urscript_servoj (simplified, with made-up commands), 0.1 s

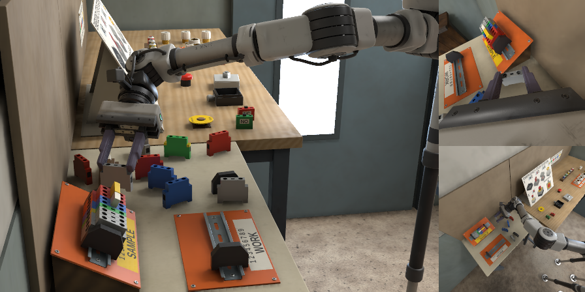R joints -43 100 112 72 129 88 -109, 905 287 84, 23 81 -54, 96 -28 0, 43. Torso joints 687. Base. Camera 811 1336 539, -8 -92 -38, -100 8 1
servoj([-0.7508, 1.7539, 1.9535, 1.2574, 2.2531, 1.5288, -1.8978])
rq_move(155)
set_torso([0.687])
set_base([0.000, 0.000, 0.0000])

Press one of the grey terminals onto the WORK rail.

servoj([-0.8560, 1.7875, 1.9438, 1.3525, 2.2289, 1.5875, -1.9470])
rq_move(181)
